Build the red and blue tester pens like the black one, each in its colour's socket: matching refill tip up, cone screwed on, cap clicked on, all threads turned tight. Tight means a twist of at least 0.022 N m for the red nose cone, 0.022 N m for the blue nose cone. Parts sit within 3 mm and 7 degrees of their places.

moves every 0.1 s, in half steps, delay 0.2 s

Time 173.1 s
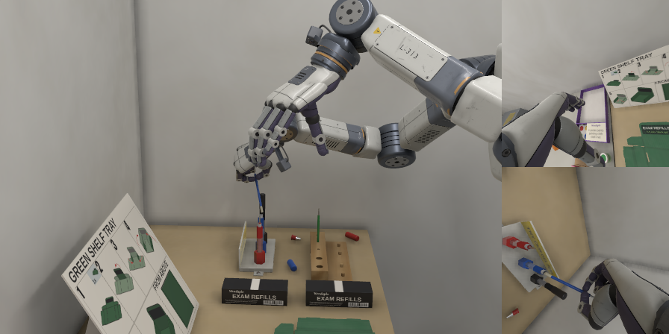C516 R503629679518573566403524500000t518537606i519552608m507545565r490542557l479541552e593605674 L516566508500600500592500540096t515512623i521394624m504394625r487393622l472396602e595549464

hold
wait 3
R500504500503502501500
R499506503503502503500
R499510504
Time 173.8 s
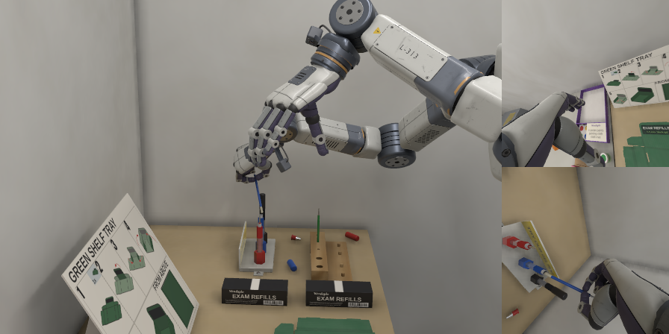C516 R503629679518573566403524499000t518537606i519552608m507545565r490542557l479541552e593605674 L516566508500600500592500540096t515512623i521394624m504394625r487393622l472396602e595549464

R498508507503500501500
R499506504503500501500
R498502501505500502500
R501500496508500504500
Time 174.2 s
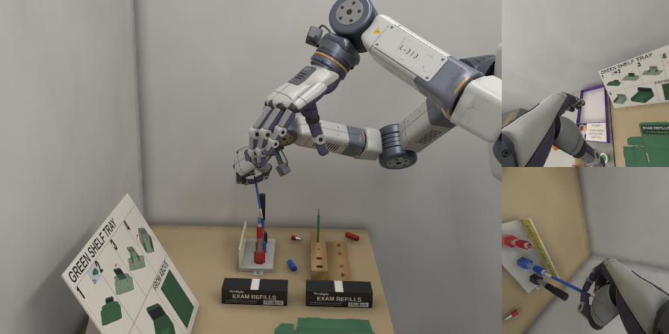C516 R503631680517572568403523501000t518537606i519552608m507545565r490542557l479541552e593605674 L516566508500600500592500540096t515512623i521394624m504394625r487393622l472396602e595549464

R502500493508500504500
R502500495505500502500
hold
hold
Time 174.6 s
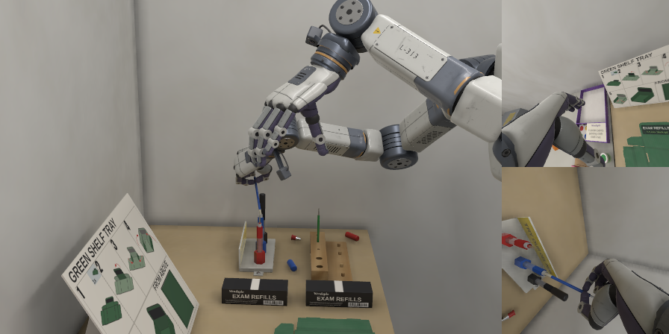C516 R503631680516569570402521502000t518537606i519552608m507545565r490542557l479541552e594606674 L516566508500600500592500540096t515512623i521394624m504394625r487393622l472396602e595549464

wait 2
R500498494507500502500
R502496487514500503500
R506496481522500507500
R507496478524500508500
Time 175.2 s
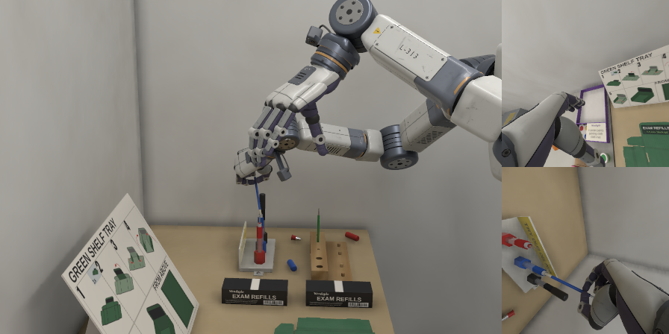C516 R503631679516568571402520502000t518537606i519552608m507545565r490542557l479541552e594606674 L516566508500600500592500540096t515512623i521394624m504394625r487393622l472396602e595549464

R509500478524500508500
R507500478524500508500
R507502478524500508500
R507502478524500508500
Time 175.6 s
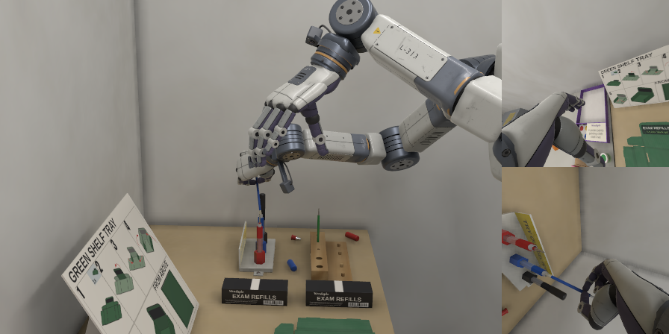C516 R504629676513558581401515505000t518537606i519552608m507545565r490542557l479541552e594606673 L516566508500600500592500540096t515512623i521394624m504394625r487393622l472396602e595549464

R508506480522500507500
R507510483519500506500
R506514487515500505500
R505514490513500506500
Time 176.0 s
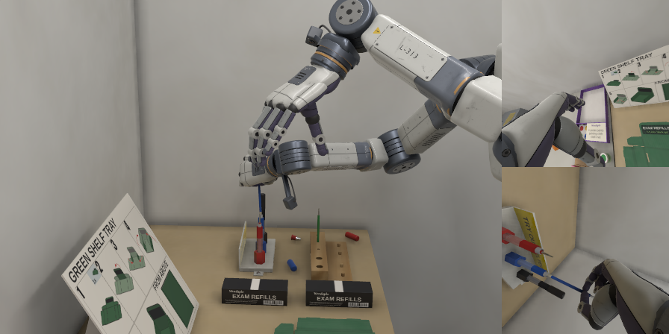C516 R505629672510545589401509506000t518537606i519552608m507545565r490542557l479541552e594608672 L516566508500600500592500540096t515512623i521394624m504394625r487393622l472396602e595549464

R504516492510500505500
R502520493510500503500
R501520496
R501518497
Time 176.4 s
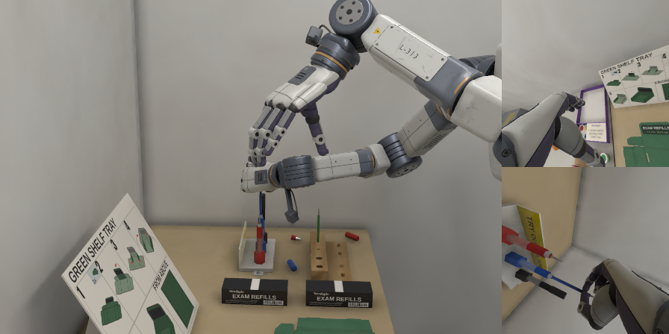C516 R506632670508538592400505507000t518537606i519552608m507545565r490542557l479541552e594610670 L516566508500600500592500540096t515512623i521394624m504394625r487393622l472396602e595549464

hold
hold
R500500500
hold
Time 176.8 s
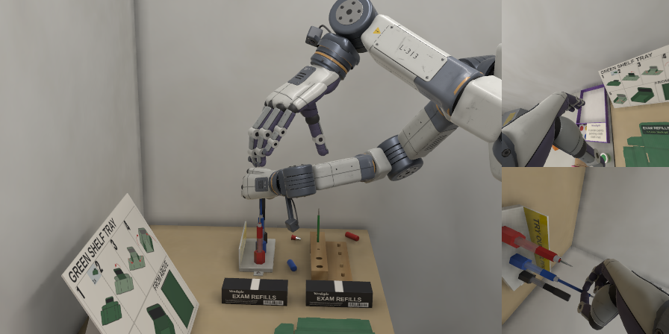C516 R506635670508535593400504507000t518537606i519552608m507545565r490542557l479541552e594611669 L516566508500600500592500540096t515512623i521394624m504394625r487393622l472396602e595549464

hold
R499506498503500501500
R501512496508500504500
R503524490515500505500t501503499i501495497
R504534488522500507500
R507546483526500508500
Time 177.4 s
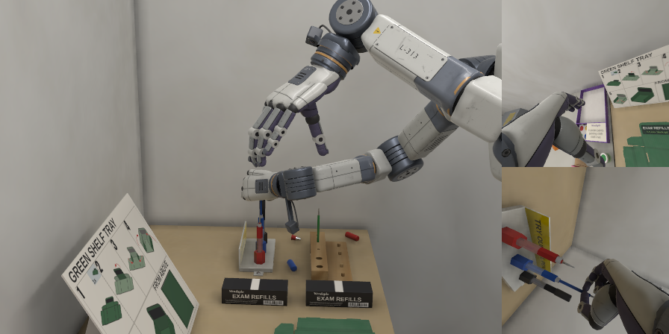C516 R506636669508534594400503507000t518537606i519552608m507545565r490542557l479541552e594612669 L516566508500600500592500540096t515512623i521394624m504394625r487393622l472396602e595549464

R507550483529500511500
R508552480529500511500
R506550481532500512500t500505498
R506548481529500509500
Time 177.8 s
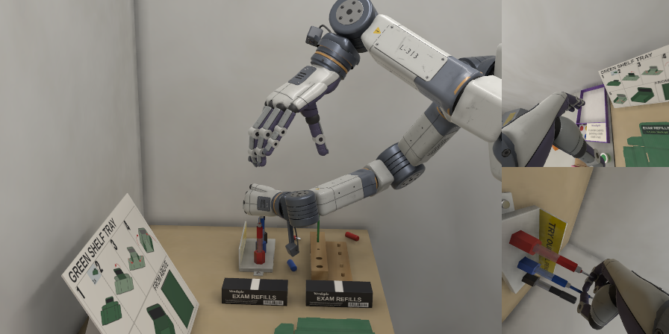C516 R507643667507519598400497507000t518537606i520549607m507545565r490542557l479541552e594616664 L516566508500600500592500540096t515512623i521394624m504394625r487393622l472396602e595549464

R503540484524500508500
R503524490
R501508497
hold
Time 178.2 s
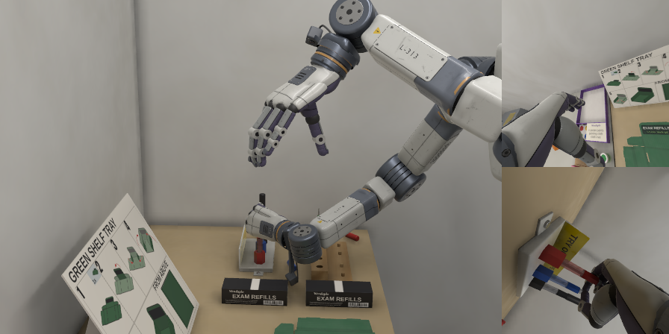C516 R508651664506501600401489506000t518539606i520550607m507545565r490542557l479541552e593621656 L516566508500600500592500540096t515512623i521394624m504394625r487393622l472396602e595549464

R500500500500500500500t500502499i500499500
R500498500m500500501r500500501l500500501
R498494501497500499500m500499502r500500502l500499502
R499488504492500496500i500499499m500499502r500499502
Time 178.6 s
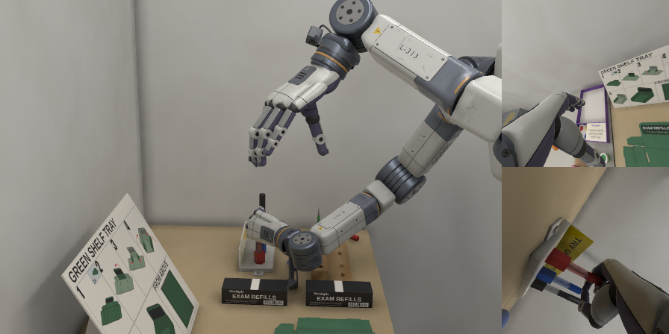C516 R508652663506499600401488506000t518539606i520550607m507545565r490542557l479541552e593622655 L516566508500600500592500540096t515512623i521394624m504394625r487393622l472396602e595549464

R499480509487500494500m500500502
R500472511483500493500r500500501
R496462512478500493500
R494456513474500492500
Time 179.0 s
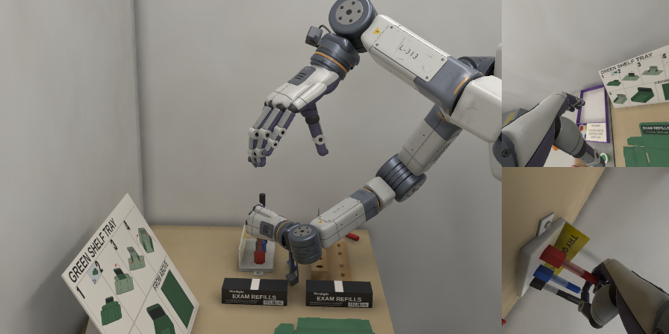C516 R508649664506504600401491506000t518539606i519550607m507544567r490541560l478540554e593621657 L516566508500600500592500540096t515512623i521394624m504394625r487393622l472396602e595549464

R492450513471500491500
R494446513471500491500t500501499
R496440508476500492500t500500499i500502500m500500502r500500502l501500502
R499438504480500492500t500497500i499507501m500499505r500500503
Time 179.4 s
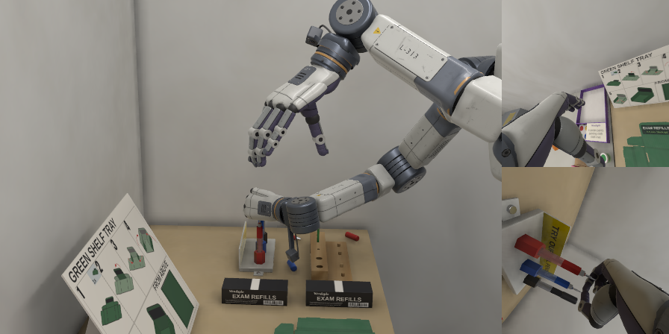C516 R507642666507520598400497507000t518539606i519550607m507544568r490541560l478540554e594617663 L516566508500600500592500540096t515512623i521394624m504394625r487393622l472396602e595549464

R501446502485500493500t500494502i498510501m500500505r500501503l500500502
R500458500488500496500t500495500i499508500m500499504r500500502l500500502
R500470500492500496500t500495501i499506500m499500502r500500502
R500480500t500498500l500500502
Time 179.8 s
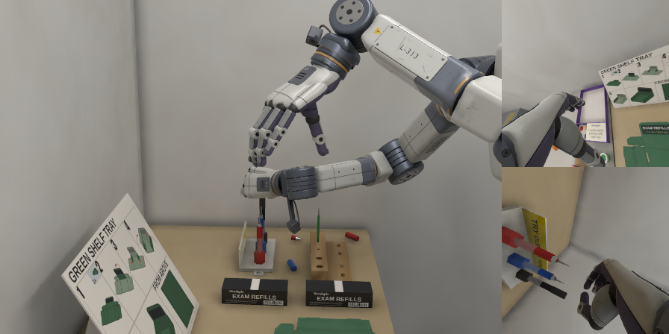C516 R507631667508532594400503507002t517535607i518559608m507544572r490542563l478540557e594613667 L516566508500600500592500540096t515512623i521394624m504394625r487393622l472396602e595549464

Rr500499501
Rr500499501
Rl501499501
Rr500499501
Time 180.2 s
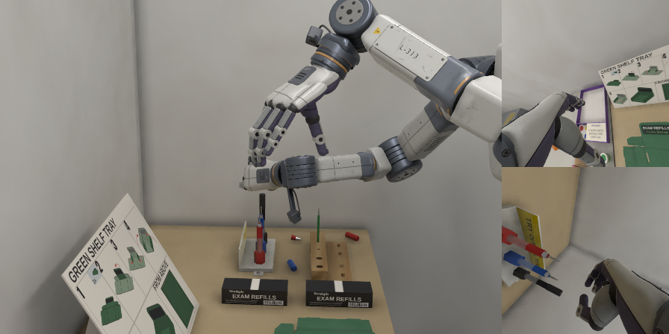C516 R507628667508535593400504507007t517532607i518563608m506543574r490541565l478539559e594612668 L516566508500600500592500540096t515512623i521394624m504394625r487393622l472396602e595549464

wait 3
R500498500492500501500
R498498501484500502500e502496506
R499496503467500503500
R499494504455502505500
R502490506441502506500
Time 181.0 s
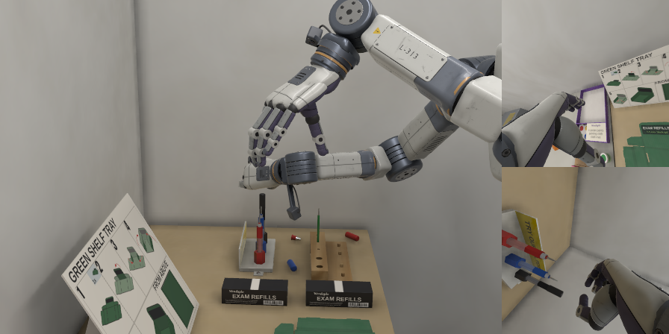C516 R507628667508541591400504507007t517532607i518563608m506543574r490540566l479539560e594612669 L516566508500600500592500540096t515512623i521394624m504394625r487393622l472396602e595549464

R503490508432502507500
R501490508426502507500
R500494511426502507500
R500494511426500507500
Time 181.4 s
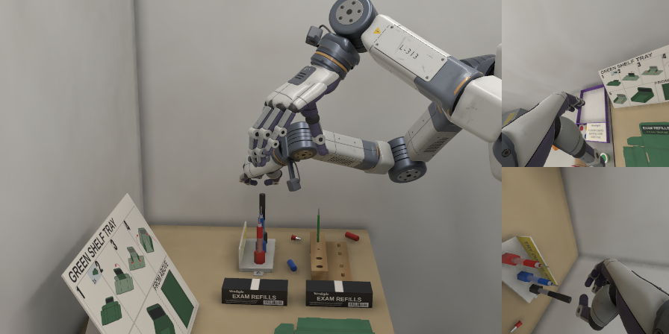C516 R507628667507573569400503507007t517532607i518563608m506543574r490540566l479539560e598613669 L516566508500600500592500540096t515512623i521394624m504394625r487393622l472396602e595549464

R501496510428500507500
R501496510432502507500
R501498510441502506500
R500500506457502505500
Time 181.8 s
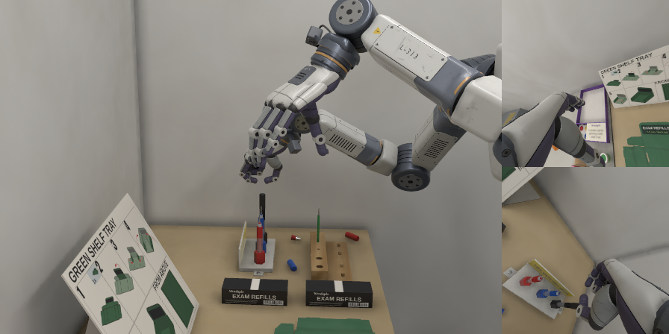C516 R507628668503596528400501506007t517532607i518563608m506543574r490540566l479539560e602617666 L516566508500600500592500540096t515512623i521394624m504394625r487393622l472396602e595549464

R499500504472500504500
hold
R500500500
R500500500500500500500
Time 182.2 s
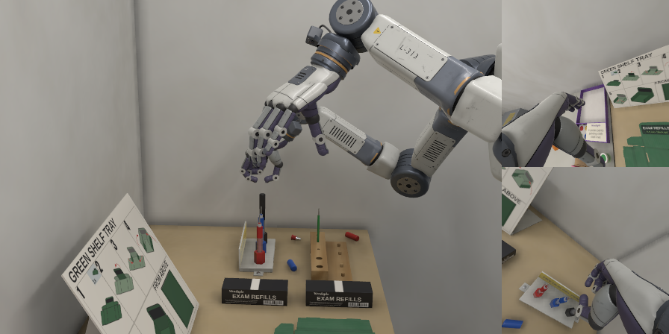C516 R507628668500600501400500507007t517532607i518563608m506543574r490540566l479539560e602620663 L516566508500600500592500540096t515512623i521394624m504394625r487393622l472396602e595549464

hold
R500500500
Rt500499501i500501502
Rt501492509i498509511
Rt501479516i497525517
Rt500465515i497534513
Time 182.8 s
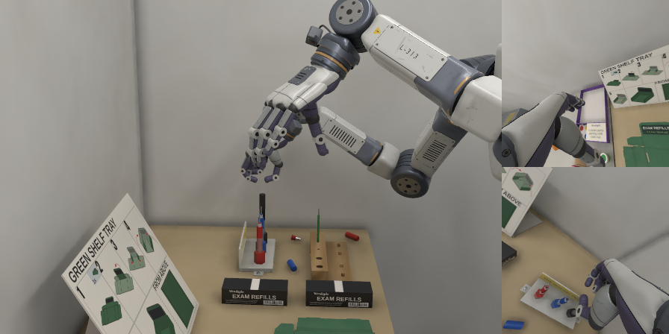C516 R507628668500600500400500507008t517531608i518564610m506543574r490540566l479539560e602620663 L516566508500600500592500540096t515512623i521394624m504394625r487393622l472396602e595549464

Rt498468507i500527504
Rt498479500i501515498
Rt498490498i501507498
Ri500506498
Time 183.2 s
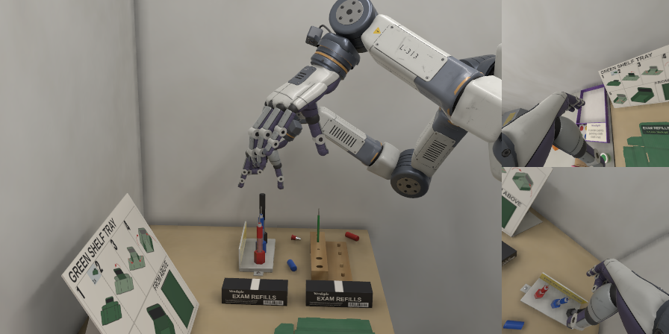C516 R507628668500600500400500507062t517494625i515600626m506543574r490540566l479539560e602620663 L516566508500600500592500540096t515512623i521394624m504394625r487393622l472396602e595549464

hold
hold
R506500504503496501500t500505502i500495502
R512498509508488504500i500490502
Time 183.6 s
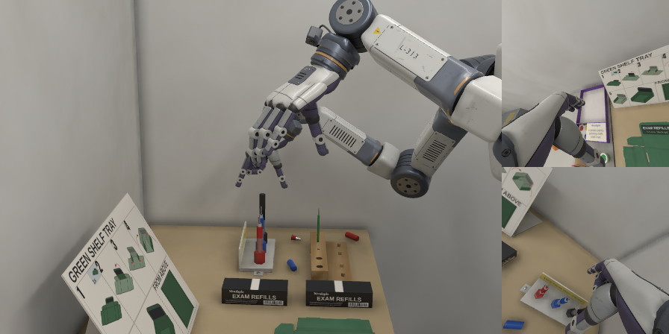C516 R507628668500600500400500507072t515488623i515606624m506543574r490540566l479539560e602620663 L516566508500600500592500540096t515512623i521394624m504394625r487393622l472396602e595549464

R523496517516476509500t500511501
R534494524522466513500t499510500i500490500
R548494534528454518500t499510500i500489500
R554494538533448520500t500510500i500489500
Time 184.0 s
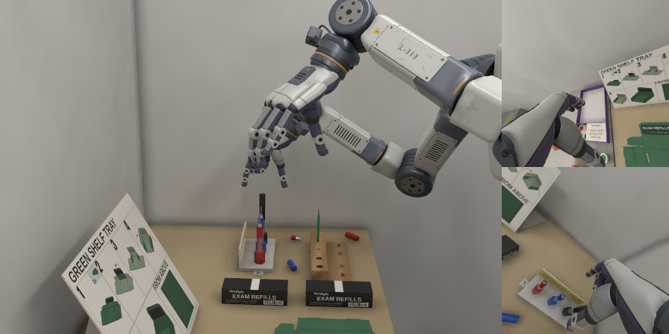C516 R509627670496600507400496497057t516497625i515596626m506543574r490540566l479539560e605620664 L516566508500600500592500540096t515512623i521394624m504394625r487393622l472396602e595549464

R560496542535444521500t500511500i500489500
R560498544536444523500t500510500i500489500
R562504548538442523500t500509500i500489500
R562508550538442523500t500509500i500488500
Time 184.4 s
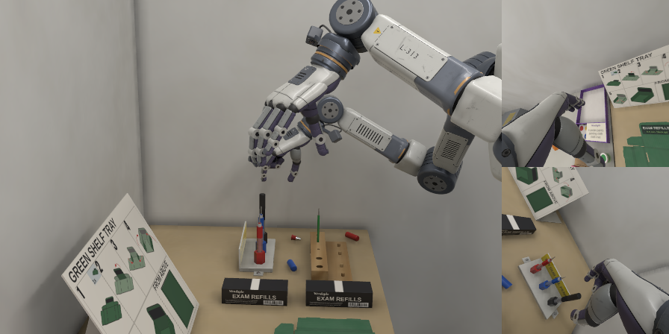C516 R519626678478595523408488463037t515510625i515581626m506543574r490540566l479539560e620619667 L516566508500600500592500540096t515512623i521394624m504394625r487393622l472396602e595549464

R565512551537444521500t500509500i500494500
R566520553535444521500t500510500i500494500e569488492
R560544549533448520500t500502499i500494499e555498480
R548570540529454517500t500505499i500490498m500500497r500500497l500500498e537508474
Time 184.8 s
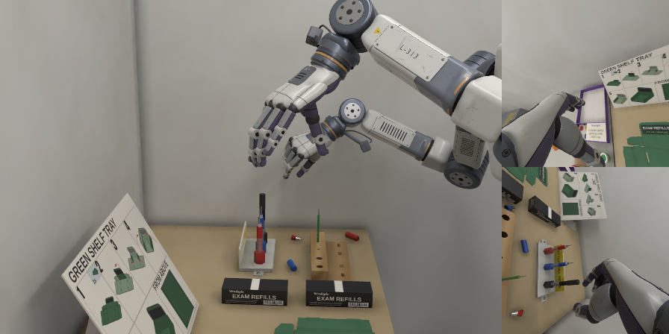C516 R530627687455583532430489430021t515521625i515570626m506543574r490540566l479539560e638616668 L516566508500600500592500540096t515512623i521394624m504394625r487393622l472396602e595549464

R528598524521468512500t500502499i500498499m501500500r500501500l500500499
R510614511513480506500t500507499i500497499m500500499r500500499l500500499
R501620502508488504500t500499500i500503500m500500502r500500502l500500501
R499612498505492502500t500502500i500498500m500501500r500500499l501500500
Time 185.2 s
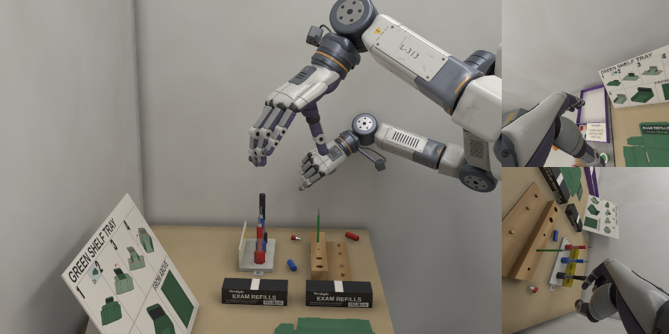C516 R537640694438572531452496413012t515526624i516563624m506543573r490540565l479539559e646617664 L516566508500600500592500540096t515512623i521394624m504394625r487393622l472396602e595549464

R502594499505494502500t500499501i499504501m500500502r500500501l500500501
R502574499504496501500m500500501
R502550499503496501500
R500532500
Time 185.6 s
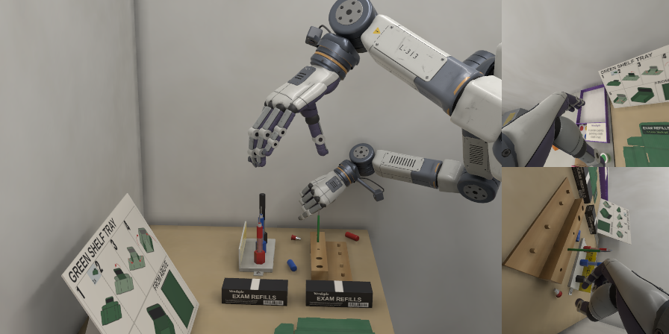C516 R537660694435570530456498410012t515527624i515565625m506543574r490540565l479539559e644622658 L516566508500600500592500540096t515512623i521394624m504394625r487393622l472396602e595549464

hold
hold
hold
R500500500
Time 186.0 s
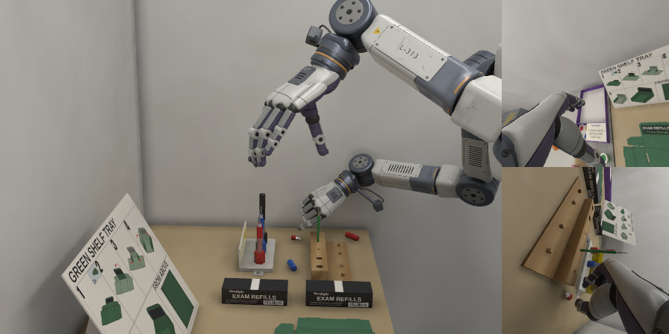C516 R537666694434570529458498409013t515527624i515566625m506543574r490540566l478539560e642623657 L516566508500600500592500540096t515512623i521394624m504394625r487393622l472396602e595549464

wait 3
R496504501
R491510505
R480520509
R473530514
R475536513
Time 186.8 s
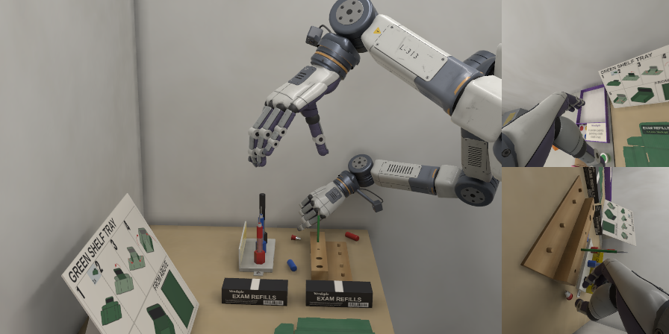C516 R537666694434570529458498409013t515527624i515566625m506543574r490540566l478539560e641623657 L516566508500600500592500540096t515512623i521394624m504394625r487393622l472396602e595549464

R481536511502502499500
R489530506
R496522501
R500512500500500500500
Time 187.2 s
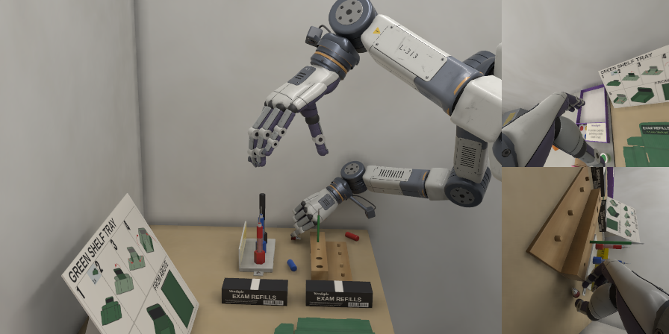C516 R532673697435570530457498410013t515527624i515566625m506543574r490540566l478539560e635624658 L516566508500600500592500540096t515512623i521394624m504394625r487393622l472396602e595549464

hold
R500500500
Rt500506500i500496500
hold
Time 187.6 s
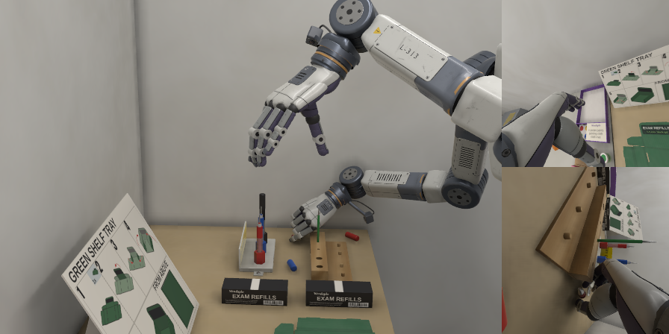C516 R532675697435569530457499410013t515527624i515566625m506543574r490540566l478539560e633625657 L516566508500600500592500540096t515512623i521394624m504394625r487393622l472396602e595549464

Rt500506500i500495500
Rt500505500i500495500
Rt500505500i501495500
Rt500505500i501495500
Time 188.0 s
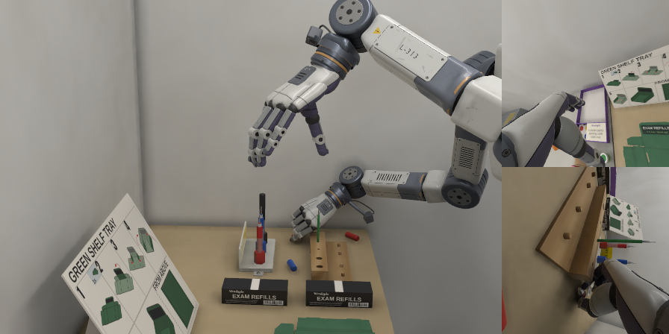C516 R532675697435570530457499410004t515533625i515562625m506543574r490540566l478539560e634625657 L516566508500600500592500540096t515512623i521394624m504394625r487393622l472396602e595549464

Rt500503499i500497499
Rt501507497i501493497m500500498r500500498l501500498
Ri501493497m500500497r500500497
Rt501508498i501492498m500500497r500500497l501501497
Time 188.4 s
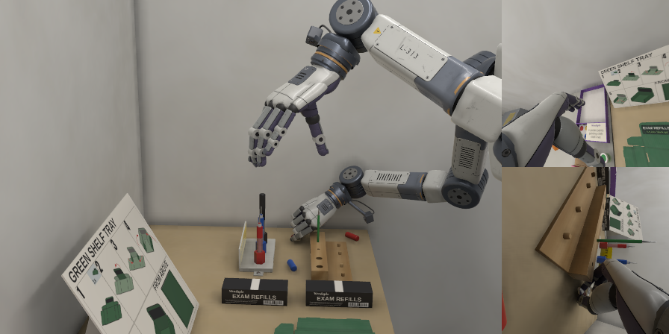C516 R532675697435570530457499410001t515535625i516559626m506543574r490540566l478539560e634625657 L516566508500600500592500540096t515512623i521394624m504394625r487393622l472396602e595549464

Rt501508498m500500497r500500497
Rm500500497r500500497l500500498
Rm500500497r500500497l500500498
hold
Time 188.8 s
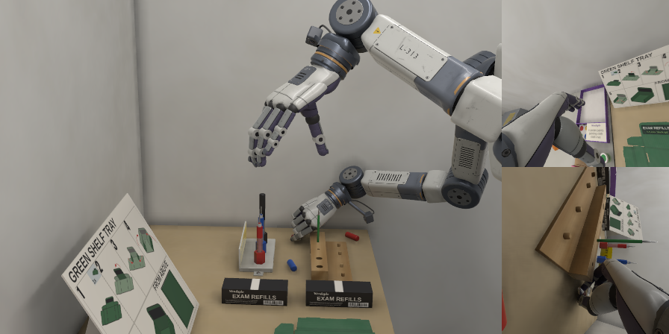C516 R532675697435570530457499410000t515536624i516559626m506544570r490540562l479540556e634625657 L516566508500600500592500540096t515512623i521394624m504394625r487393622l472396602e595549464

R500498500m500500497r500501498l500501498
R500494500
R500482500
R500470500m500501498r500501498l500501499
R500462500
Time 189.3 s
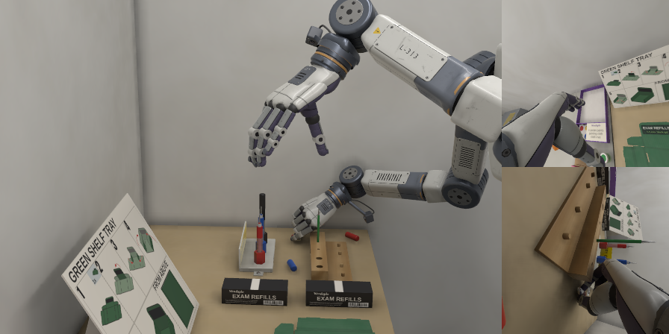C516 R532675697435570530457499410000t515536624i516559626m507544567r490541559l478540554e634625657 L516566508500600500592500540096t515512623i521394624m504394625r487393622l472396602e595549464

R500458500
R500464500
R500472500
R500486500
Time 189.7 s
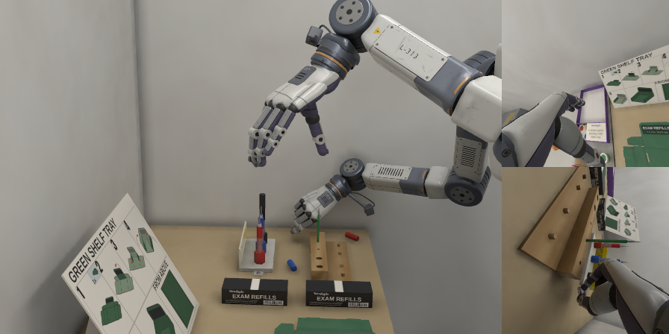C516 R532669697435570530457499410001t515536624i516559626m507545565r490542557l478541553e636624659 L516566508500600500592500540096t515512623i521394624m504394625r487393622l472396602e595549464

hold
R498498501
hold
hold
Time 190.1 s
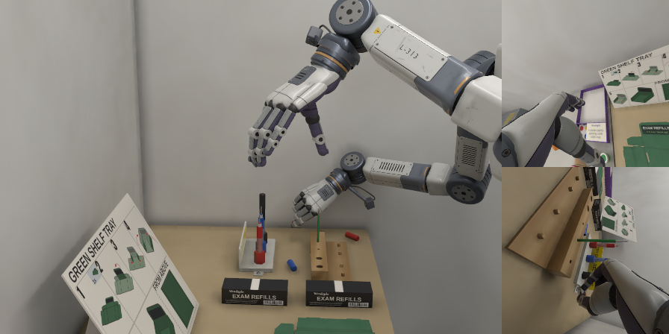C516 R532665697435570530457499410001t515536624i516559626m507545565r490542557l478541553e637623659 L516566508500600500592500540096t515512623i521394624m504394625r487393622l472396602e595549464

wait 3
R500492500500502500500
R500480500499504498500
R500460500498508494500
R499442498495510493500
R497418499494516489500
